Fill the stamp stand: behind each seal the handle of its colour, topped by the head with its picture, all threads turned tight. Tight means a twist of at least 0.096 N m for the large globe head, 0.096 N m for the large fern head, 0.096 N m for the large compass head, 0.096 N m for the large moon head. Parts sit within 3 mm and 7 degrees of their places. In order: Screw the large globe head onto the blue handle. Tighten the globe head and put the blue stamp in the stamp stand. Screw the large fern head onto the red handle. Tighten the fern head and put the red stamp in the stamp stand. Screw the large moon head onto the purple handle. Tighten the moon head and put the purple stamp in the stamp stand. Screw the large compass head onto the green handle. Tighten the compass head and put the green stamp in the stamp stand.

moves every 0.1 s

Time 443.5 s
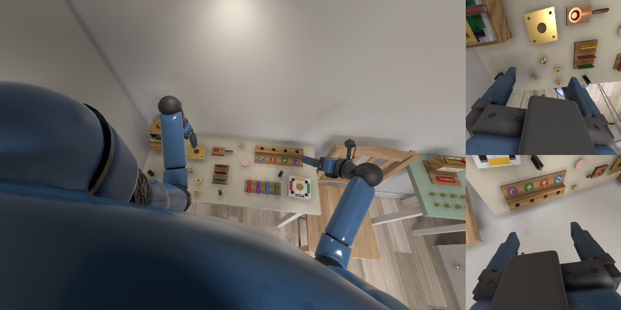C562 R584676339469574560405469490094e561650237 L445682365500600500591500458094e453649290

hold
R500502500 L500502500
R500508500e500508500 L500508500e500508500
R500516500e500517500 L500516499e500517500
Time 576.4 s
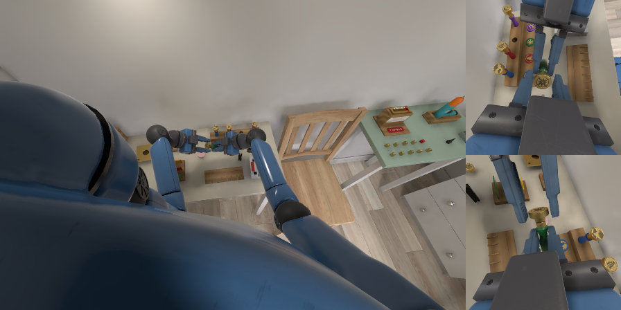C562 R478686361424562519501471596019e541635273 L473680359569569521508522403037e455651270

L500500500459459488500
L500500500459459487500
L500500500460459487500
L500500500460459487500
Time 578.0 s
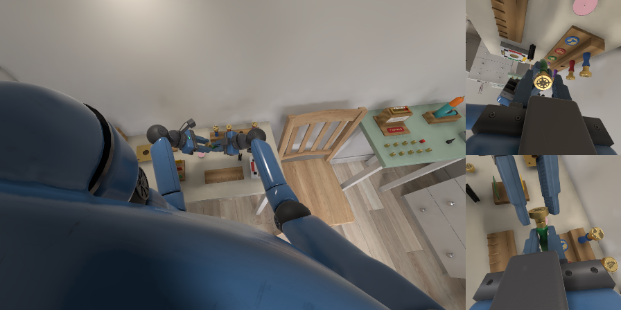C562 R478686361424562519501471596019e541635273 L473680359569570521469502595037e455651270

L500499500460459487500
L501500500469469490488
L501500500485485496500
hold
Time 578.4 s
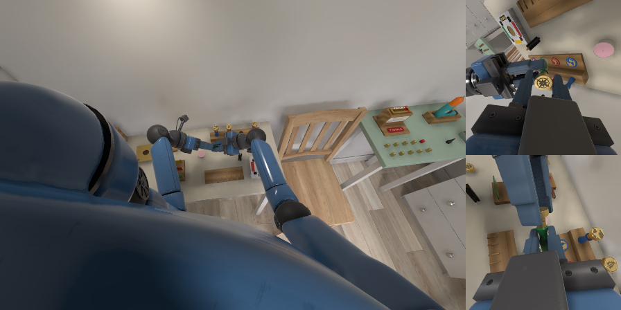C562 R478686361424562519501471596019e541635273 L473680359569570521432550554037e455651270

L500500500500500500500
L500499499
hold
L500500499509510503500
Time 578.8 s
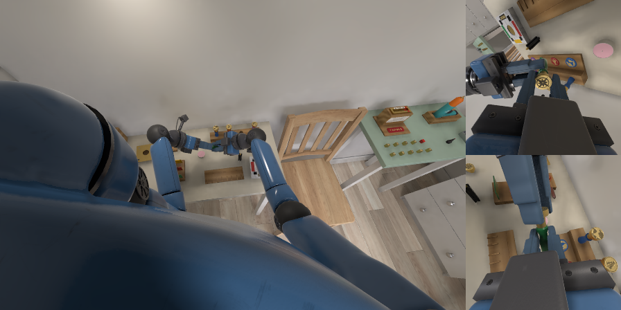C562 R478686361424562519500471596019e541635273 L473680359568570521432550553029e455651270

L500500499525526508500
L500500500537537511500
L500500500540541512500
L500499500540541513500
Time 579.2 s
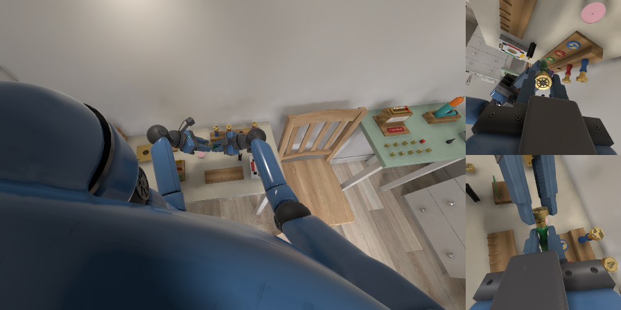C562 R478687361424562519500471596018e541635273 L473680359569569521466505594029e454651270

L500499499540541513500
L500500499540541513500
L500500500540541513500
L500500500541541513500
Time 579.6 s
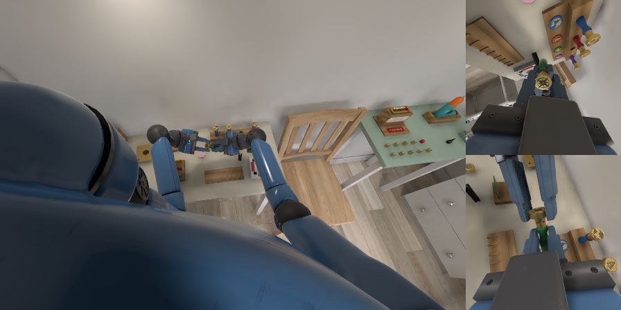C562 R478686361424562519500471596018e541635273 L473680359569570521529448580029e454651270

L500500500541541513500
L500500499540541513500
L500499499540541513500
L500500500540541513500
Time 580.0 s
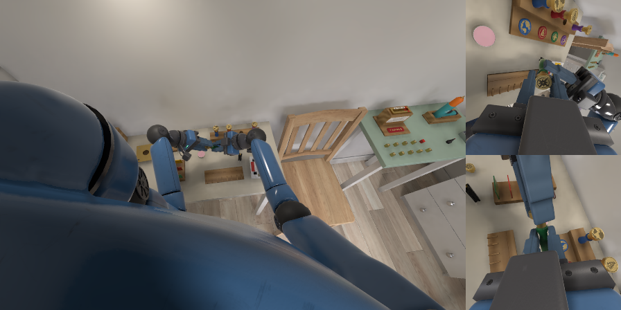C562 R478686361424562519500471596018e541635273 L473680359569570521570429506029e455651270

L500500500540541513500
L500500500541541513500
L500500500541541513500
L500500499541541513500
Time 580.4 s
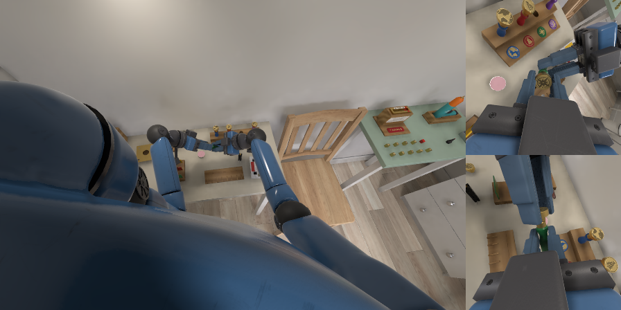C562 R478686361424562519500471596018e541635273 L473680359569569521558464427029e454651271

L500500499541540513500
L500500500541540513500
L500500500540541513500
L500500500540541513500
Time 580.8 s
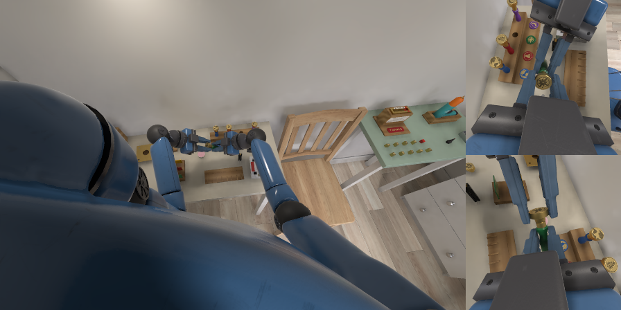C562 R478686361424562519500471596018e541635273 L473680359569569520502526403029e454651271

L500500500541540513500
L500500500532531510500
L500499499515515505500
hold
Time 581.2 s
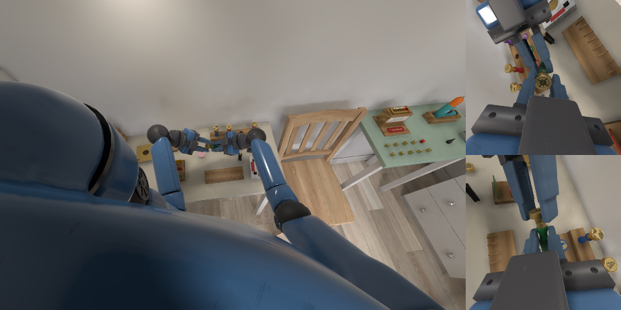C562 R478686361424563519500471596018e541635273 L473680359569570521460560431029e454651270

hold
L500500500
L500500500500500500510
L500500500500500500508
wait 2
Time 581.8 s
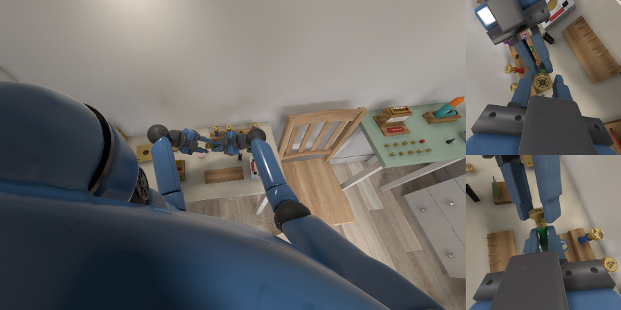C562 R478686361424562519501471596018e541635273 L473680359569570521459561432039e454651271

L500499500492491497500
L500499500476475492500
L500499499465464489500
L500499499461460488500
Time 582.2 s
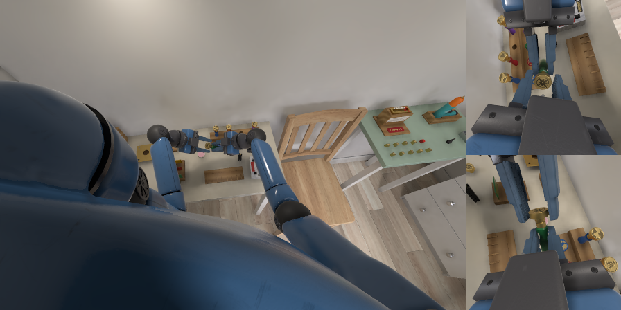C562 R478686361424562519501471596018e541635273 L473680359569570521490538408037e455651270

L500500500461460488500
L500500500461461488500
L500499500461460488500
L500499499461460488500
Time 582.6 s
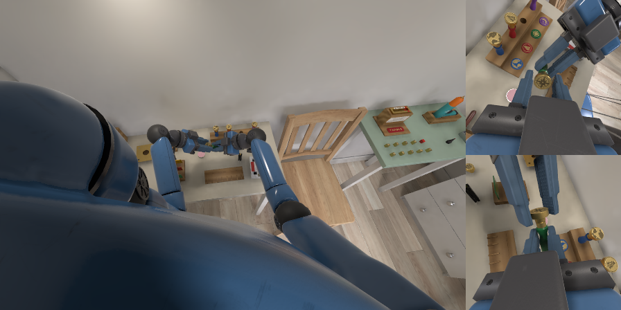C562 R478686361424562519501471596018e541635273 L473680359568570521549478416037e455651270

L500500499461460488500
L500500500462460488500
L501500500462460488500
L501500499461460487500
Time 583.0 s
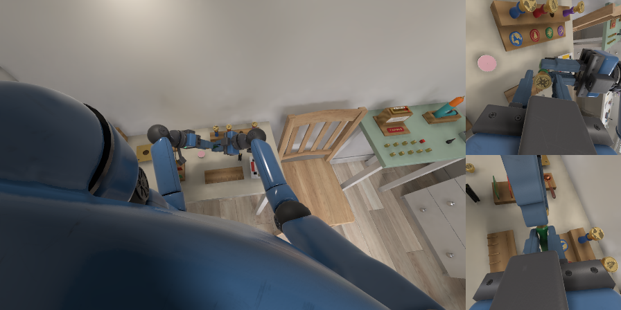C562 R478686361424562519501471596018e541635273 L473680359568570521573434483037e455651270

L500499499461460487500
L499499500461460488500
L500500500462460488500
L500500500462460487500
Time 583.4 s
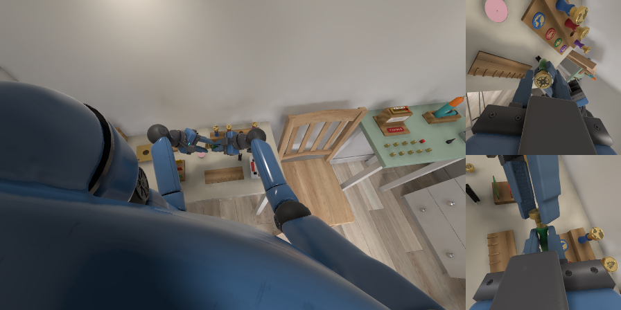C562 R478686361424562519501471596018e541635273 L473680359568570521546437563037e455651270

L500500500461460487500
L500499500461460488500
L500499499462460488500
L500500499462460488500
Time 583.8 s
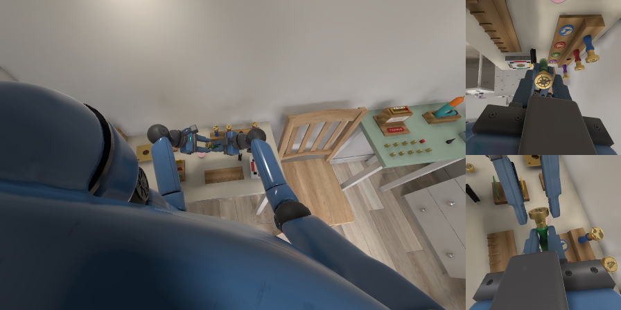C562 R478686361424562519501471596018e541635273 L473680358568570521486484598037e455651270

L500500500461460487500
L500500500461460487500
L500500500470469491491
L500499500486485496500
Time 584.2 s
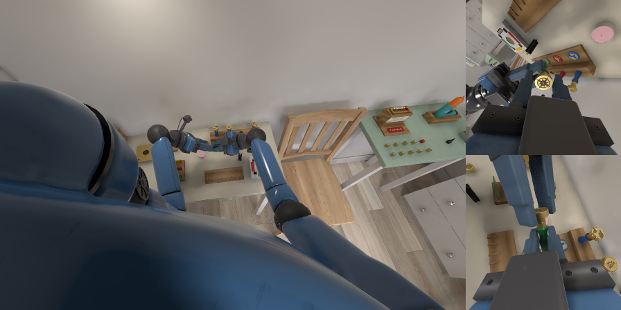C562 R478686361424562519501471596018e541635273 L473680359568570521439539569037e455651270

hold
hold
hold
hold
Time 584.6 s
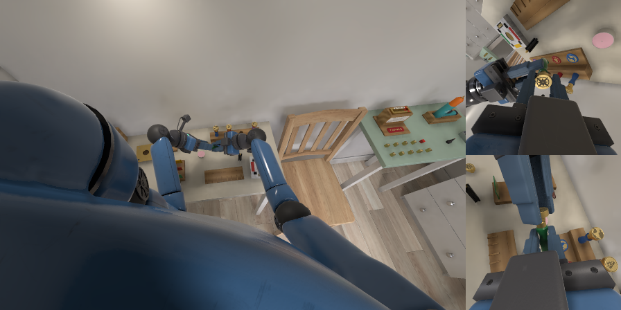C562 R478686361424562519500471596018e541635273 L473680359568570521437541566029e455651270

L501500499509509502500
L501500499524526507500
L500500499535537511500
L500500499539540513500
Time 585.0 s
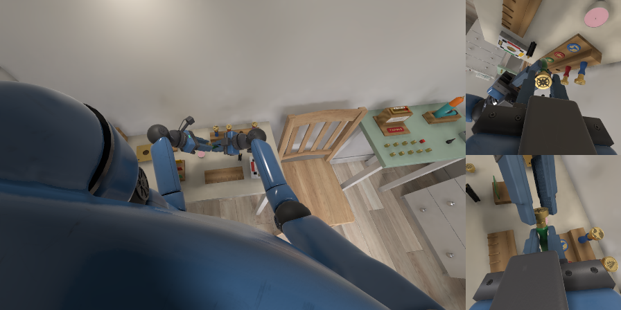C562 R478686361424562519500471596018e541636273 L473680359568570521461511591029e455651270

L501500499539540513500
L501500500538540512500
L501500500538540512500
L500500499538540512500
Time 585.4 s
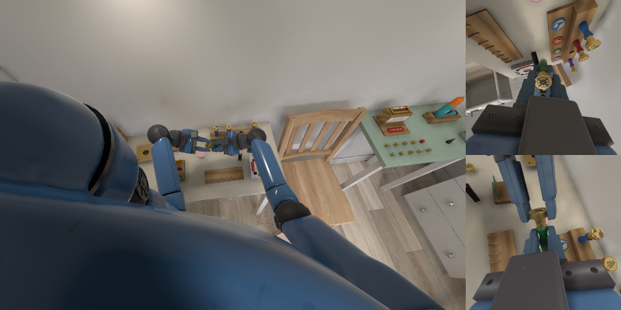C562 R478686361424562519500471596018e541636273 L473680359568570521521453586029e455651270

L500500499539540513500
L501500500539540513500
L501500500538541513500
L501500499538541512500
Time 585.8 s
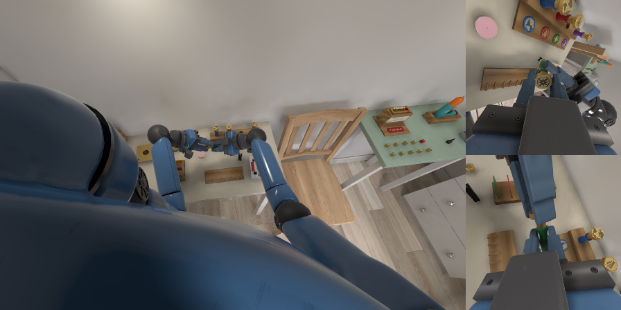C562 R478686361424562519501471596018e541636273 L473680359568570521568429519029e455651270

L500500499539540512500
L500500500539540512500
L501500500538540513500
L501500499538540513500
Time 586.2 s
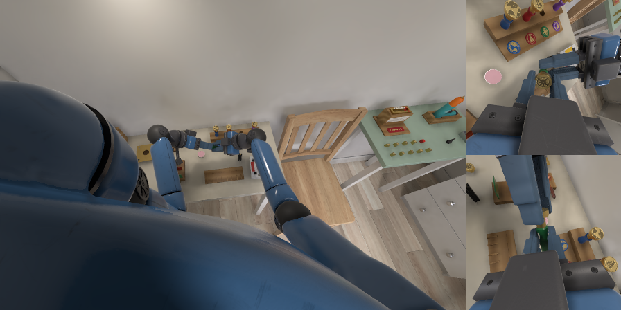C562 R478686361424562519500471596018e541635273 L473680359568570521566455439029e455651270

L501499499539540512500
L501500499539540512500
L501500499539540512500
L501500499538540513500
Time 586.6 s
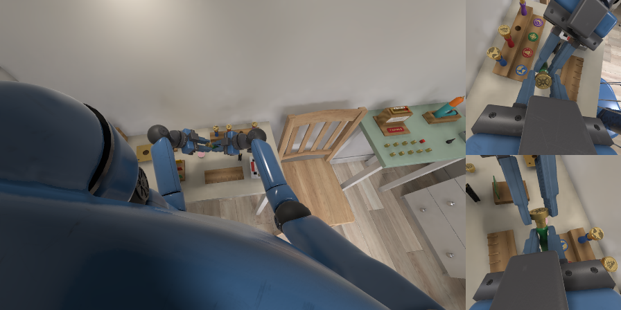C562 R478686361424562519500471596019e541636273 L473680359568570521517513402030e455651270

L500500500538540513500
L500500500539541512500
L500500499530531509500
L500499499515515505500
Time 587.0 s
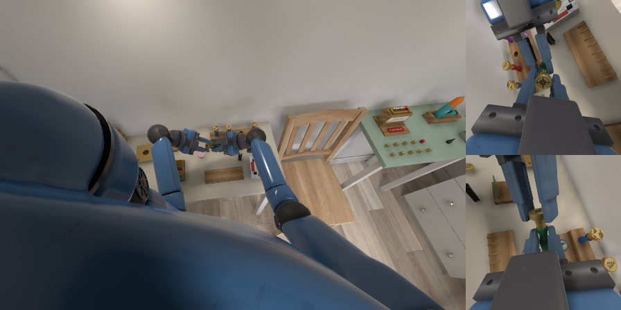C562 R478687361424562519500471596019e541636273 L473680359568570521462559429030e455651270

hold
hold
hold
L500500500500500500495
hold
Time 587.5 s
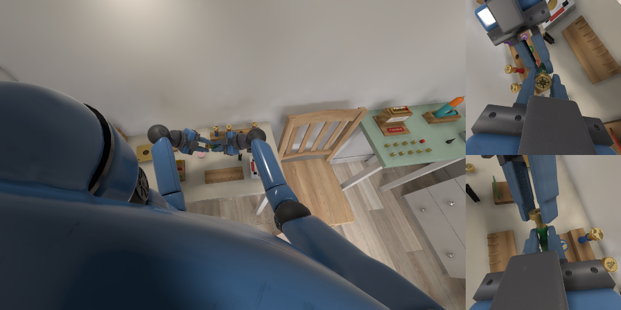C562 R478686361424562519500471596019e541636273 L473680359568570521458561432029e455651270

hold
hold
L500500499505505501500
L500500499514514504500
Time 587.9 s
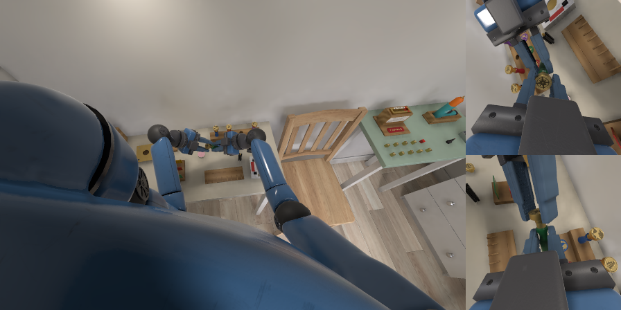C562 R478686361424562519500471596019e541636273 L473680359568570521456562435029e455651270

L500500499518518506500
L500499500517517506500
R500499499499500500520 L500499500512513504500
R500500499
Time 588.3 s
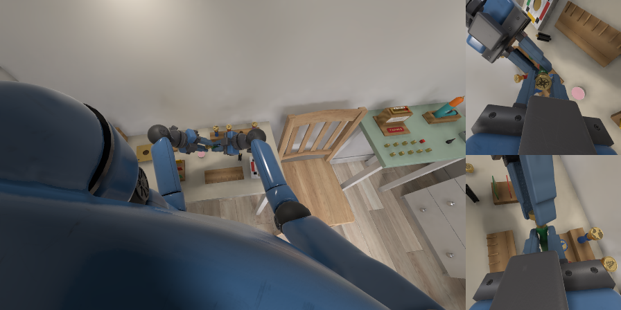C562 R478686361424562520501471596019e541636273 L473680359568570521439570463029e455651270

hold
R500500500500499500500
hold
hold
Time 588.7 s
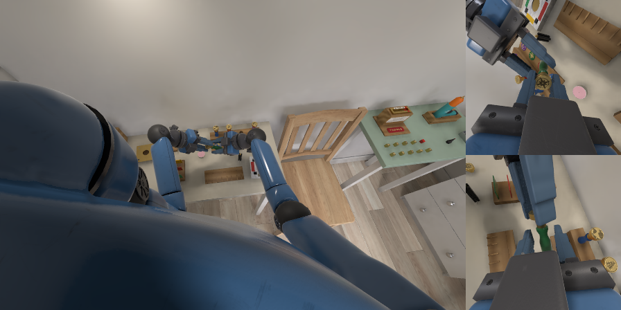C562 R478686361424562519500471596039e541635273 L473680359568570521438570465029e455651270

R504497498
R510492497
R515488495
R519487492501500500500
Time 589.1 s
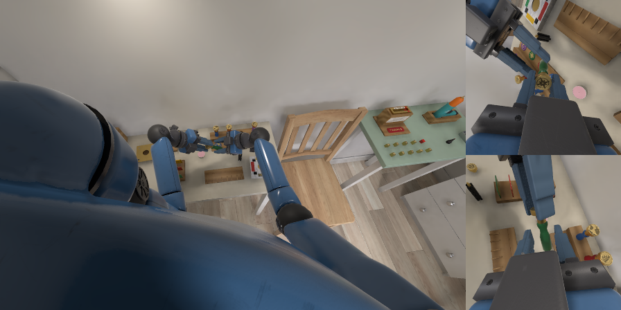C562 R482683360424563519500471596039e543637271 L473680359568570521438570465029e455651270

R519494487503501499500 L503499502500499501500
R516505481504502497500 L508499506498498502500
R512511479504502497500 L516497515494495503500
R508510484504501498500 L525495525490491506500
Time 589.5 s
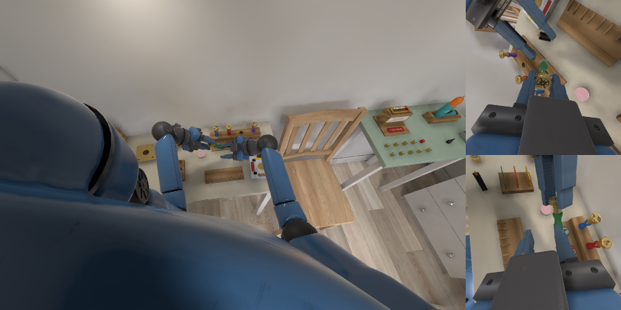C562 R489684352427564524502466594039e546643260 L477679362565573520438567459029e454651273

R505506491503501498500 L533494531488488509500
R502503497 L539492532487485510500
L542492531486483511500
L542493529486481513500
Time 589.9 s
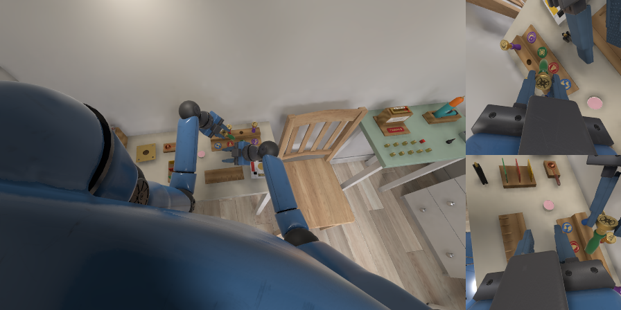C562 R490686350428565527502464593039e547645255 L494677375548586517440546434029e457649289

L539495531486481516500
R500499499 L533495535486481520500
L524496534487483522500
L517497529489486520500
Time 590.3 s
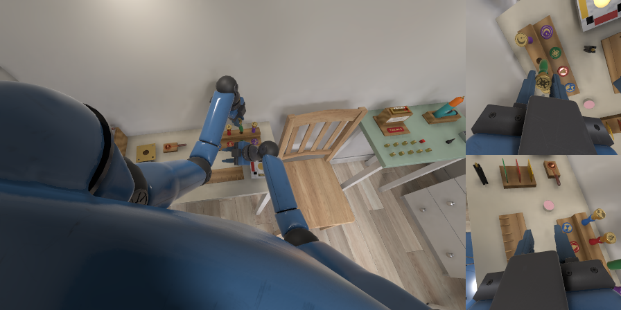C562 R490686350428565527502464593039e547645256 L507675388522597508452518414029e471638314

L511505519492490515500
L505517509496495509500
L500522502499498504500
L499518500
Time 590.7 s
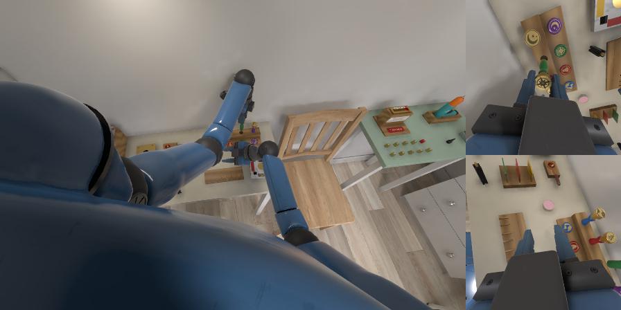C562 R490686350428564527502464593039e546645255 L511681396501600500461500408029e479629323

L499511499
L500505499
hold
hold
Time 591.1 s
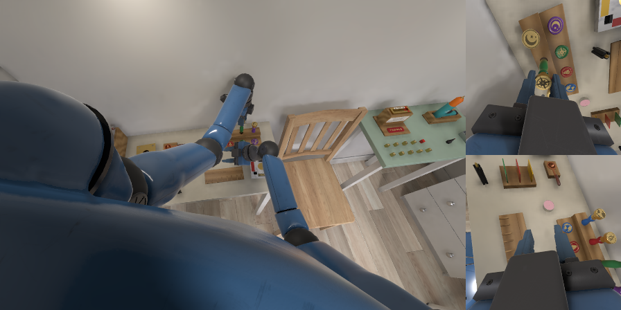C562 R490686350428565527502464593039e547645255 L512684395501600500461500408029e479630322

hold
hold
L499500500
L500503500
L500505500
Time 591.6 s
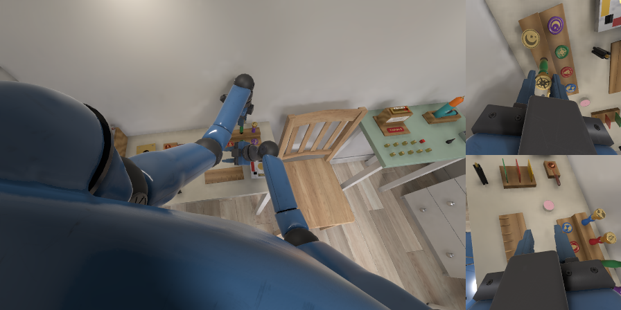C562 R490686350428565527502464593039e547645256 L511685396501600500461500408029e479630323

L500505500
L500505500
L500505499
L500504499
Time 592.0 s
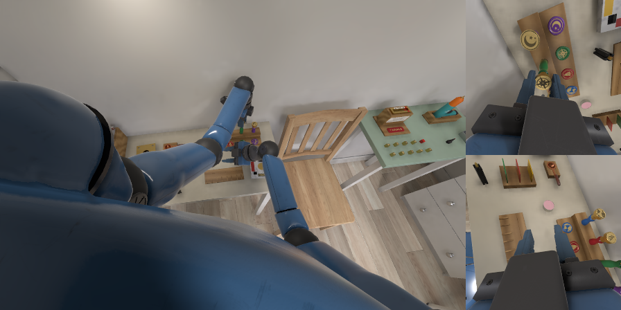C562 R490686350428564527502464593039e547645255 L511688396501600500461500408029e478630322

L500505500
L500505500
L500504500
L500505500
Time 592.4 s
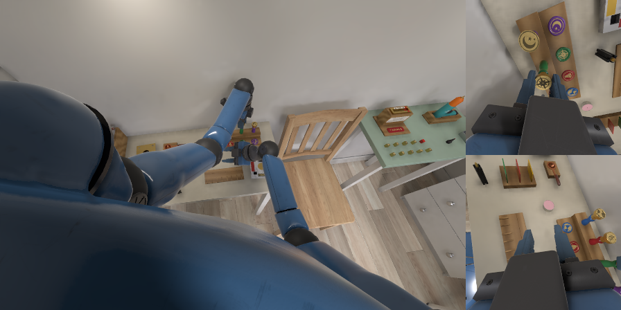C562 R490686350428565527502464593039e547645255 L511690396501600500461500408029e478630322

L500505500
L500505499
L500505499
L500504500
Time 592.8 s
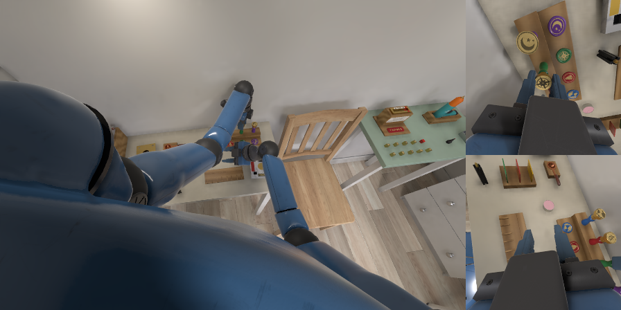C562 R490686350428565527502464593039e547645256 L511693395501600500461500408029e479630322

hold
hold
L500500499500500500517
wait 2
L500499500
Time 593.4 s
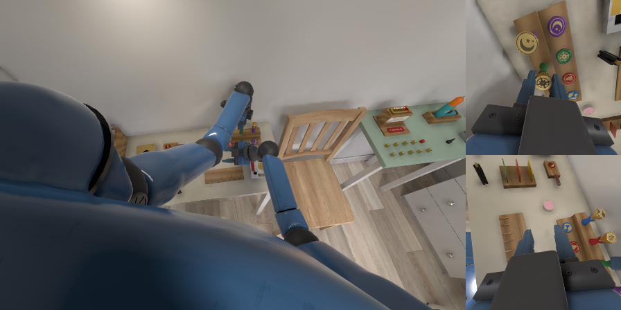C562 R490686350428564527502464593039e547645255 L512693395501600500461500408031e479630322

hold
hold
hold
hold
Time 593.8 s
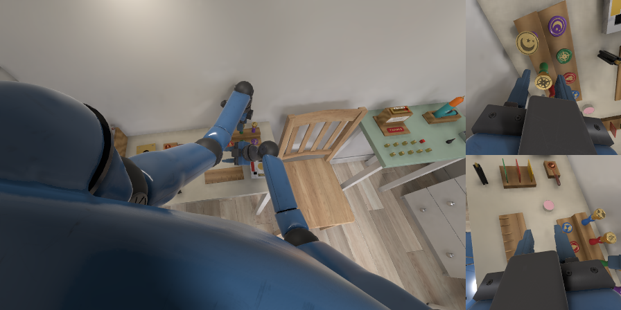C562 R490686350428564527502464593039e547645256 L512693396501600500461500408046e479630323

hold
R506500500500501500500 L500492500
R513501501500502499500 L500484500501500500500
R524503502501504498500 L500479498503500499500
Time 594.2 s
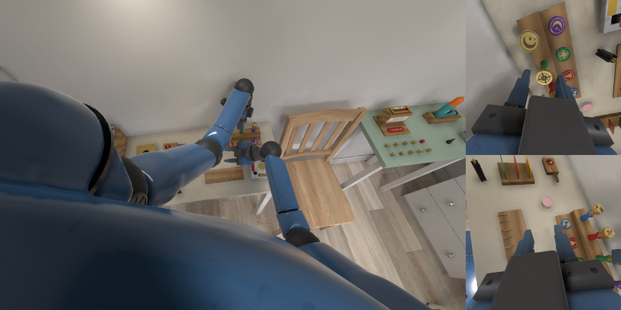C562 R494686350430565528504463593039e547645255 L512689395501600501461501408046e479630322

R534505502501506497500 L500478493506500497500
R534505501501507497500 L499487483512499494500
R529503501501506497500 L496497473517499492500
R521502500501504498500 L490499464518499488500
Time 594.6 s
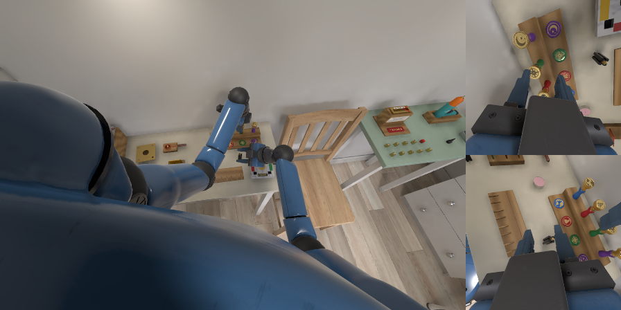C562 R506688350435567535510462592039e550647250 L510684389509598517463519409046e472641307

R513501500500503499500 L485495458518499485500
R506501500 L482493453516498484500
L480492451514498483500
L481492455511498486500
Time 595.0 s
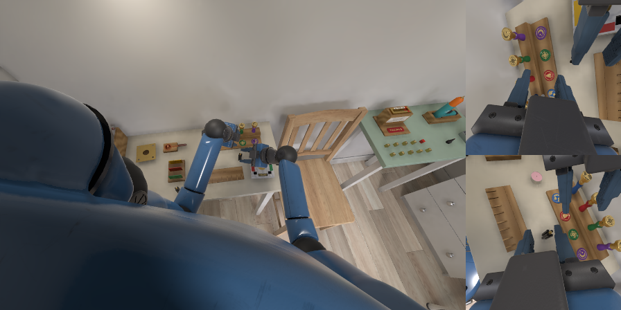C562 R510689351436568536512462592039e552647250 L502681367533585542475551417046e457651274

L484493461509498489500
L490495472506498493500
L494497483503498496500
L497499492501499498500
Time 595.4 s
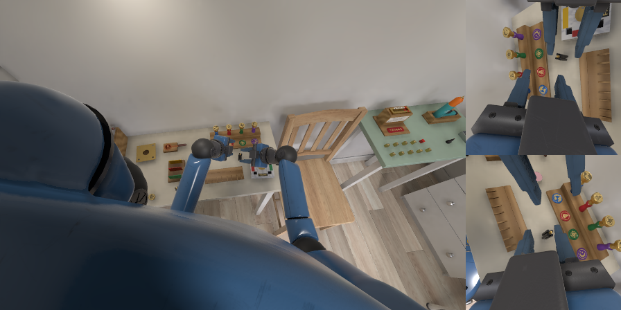C562 R510689351436568537512462592039e551647250 L498679356539578550483559421046e449650254

hold
hold
hold
hold
hold
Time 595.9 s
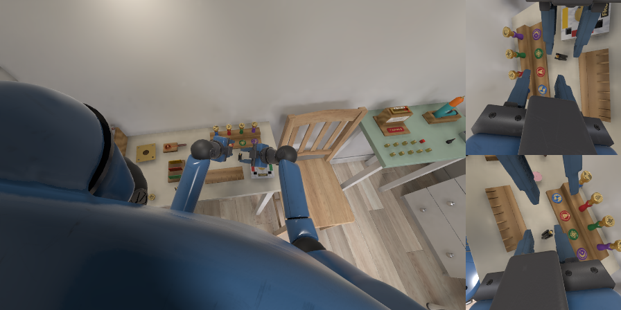C562 R510689351436568536512462592039e551647249 L498679356539578549483559421046e449649253

L500500499
L500501499
hold
hold
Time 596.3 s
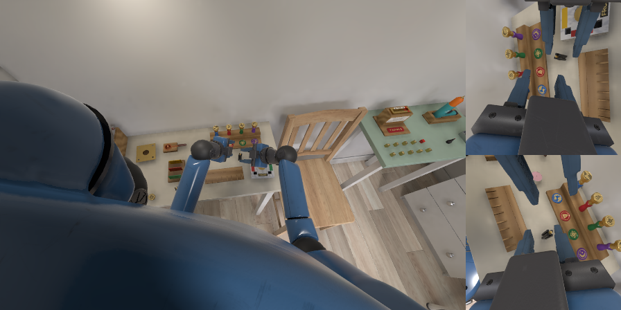C562 R510689351436568536512462592039e551647249 L498679356539578549483559421046e449649252

hold
hold
hold
hold
